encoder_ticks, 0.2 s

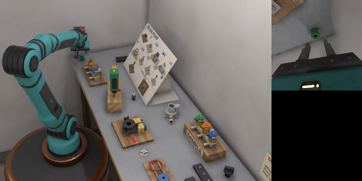R joints -26 -27 138 24 36 -38, 425 235 61, 41 46 -79, -75 66 0, 46. Camera -685 -1194 1112, 60 53 -60, 67 -74 2
1754,1746,3613,2322,2453,1614,46

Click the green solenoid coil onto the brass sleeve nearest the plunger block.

1752,1751,3626,2330,2436,1605,46
